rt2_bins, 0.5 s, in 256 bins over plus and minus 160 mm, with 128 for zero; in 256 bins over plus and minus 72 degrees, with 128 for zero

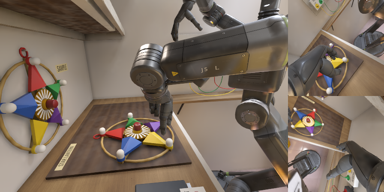R 269 154 1272, -33 -24 -91, 78 48 -40, 96, tips 15 -12 123, 21 106 124, 4 106 125, -13 107 122, -28 104 102. L 124 513 982, 0 -1 -100, -48 88 0, 40, tips 15 -19 125, 23 -74 126, 6 -74 126, -10 -41 65, -21 -39 59. Base. Camera -117 823 1211, 69 -65 -31, -69 -72 -4

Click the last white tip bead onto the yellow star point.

0 128 128 128 128 128 128 0 128 128 128 128 128 128 128 128 128 128 128 128 128 128 128 104 217 139 129 128 160 150 128 128 128 128 128 128 128 128 128 128 128 128 128 128 128 128 128 128
